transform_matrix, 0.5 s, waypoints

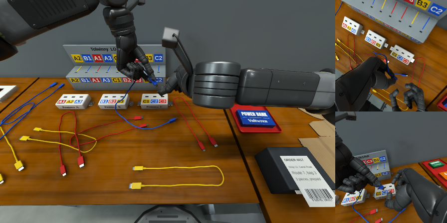R 526 13 167, 30 64 -71, 91 -42 1, 15, tips 17 26 107, 17 68 108, 6 44 74, -10 40 66, -22 39 60. L 544 56 185, -28 -65 -71, -26 -66 71, 0, tips 14 -38 125, 17 -57 126, 7 -45 63, -10 -43 56, -22 -41 51. Base. Head 0 36. Camera 202 0 423, 64 0 -76, 0 -100 0
right matrix: 0.291 0.908 0.300 0.526 0.645 -0.418 0.640 0.013 0.707 0.008 -0.708 0.167; gripper: 0.015; thumb: 0.017 0.026 0.107; index: 0.017 0.068 0.108; middle: 0.006 0.044 0.074; ring: -0.010 0.040 0.066; little: -0.022 0.039 0.060
left matrix: 0.923 -0.263 -0.282 0.544 -0.385 -0.657 -0.648 0.056 -0.015 0.706 -0.708 0.185; gripper: 0.000; thumb: 0.014 -0.038 0.125; index: 0.017 -0.057 0.126; middle: 0.007 -0.045 0.063; ring: -0.010 -0.043 0.056; little: -0.022 -0.041 0.051
base: 0.000 0.000 0.000
head: 0.000 0.627

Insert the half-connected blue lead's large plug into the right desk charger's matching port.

right matrix: 0.132 0.976 0.171 0.521 0.821 -0.205 0.533 0.002 0.556 0.070 -0.828 0.137; gripper: 0.008; thumb: 0.017 0.030 0.105; index: 0.017 0.063 0.107; middle: 0.006 0.044 0.073; ring: -0.010 0.040 0.065; little: -0.021 0.039 0.059
left matrix: 0.923 -0.263 -0.281 0.545 -0.385 -0.657 -0.648 0.086 -0.014 0.706 -0.708 0.190; thumb: 0.016 -0.054 0.120; index: 0.019 -0.042 0.120; ring: -0.010 -0.043 0.055; little: -0.021 -0.041 0.051
head: -0.003 0.627
